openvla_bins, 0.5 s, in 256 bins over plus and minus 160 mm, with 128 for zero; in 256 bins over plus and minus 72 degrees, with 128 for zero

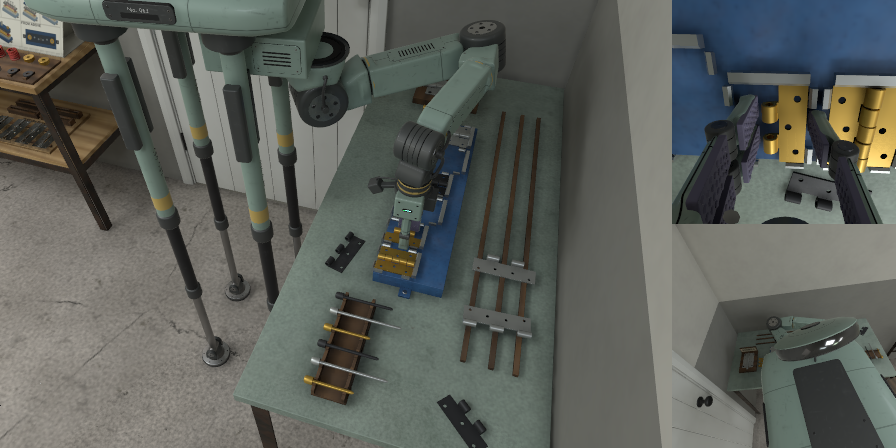R 148 18 1083, 2 62 78, -30 75 -59, 41. Base. Camera 869, 0 -67 -75

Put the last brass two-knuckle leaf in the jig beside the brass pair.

132 131 98 128 132 133 112 128 128 128
